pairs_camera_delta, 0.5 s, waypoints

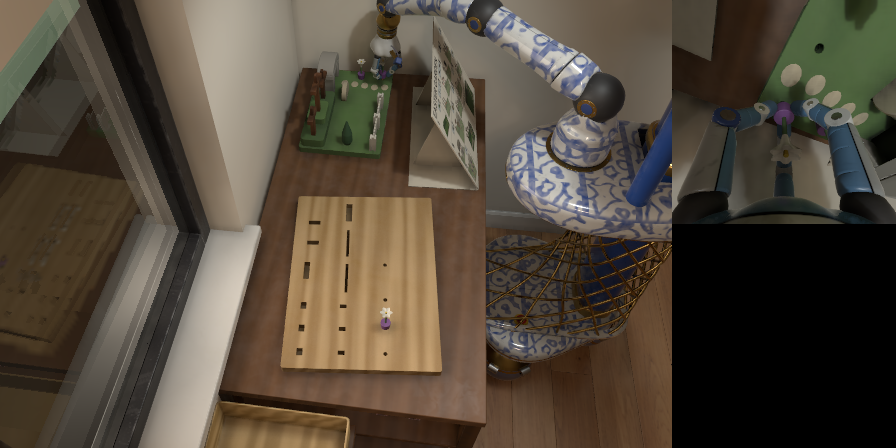R 148 -479 1931, -2 58 82, -99 -14 8, 18, tips 0 -17 146, 15 9 147, -14 8 147. Base. Camera 1299, -4 -61 -79

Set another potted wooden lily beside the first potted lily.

position x=+1 y=+6 z=+9 grip=-15 thumb thumb_x=+0 thumb_y=+9 thumb_z=-4 index index_x=-11 index_y=-6 index_z=-6 middle middle_x=+11 middle_y=-6 middle_z=-6 | base forward=+0 left=+0 turn_left=+0.0
